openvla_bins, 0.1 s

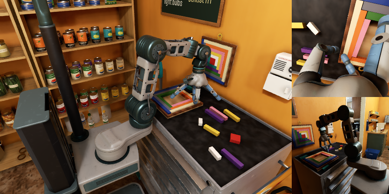R 266 16 981, 1 89 45, 10 -44 89, 14, tips 0 -18 156, 123 0 139, 0 16 155, -123 0 139. Base. Camera 1567, -2 -84 -54

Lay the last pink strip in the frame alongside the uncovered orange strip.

141 131 123 130 154 142 33 128 129 128 128 128 128 128 128 128 128 128 128 128 128 128
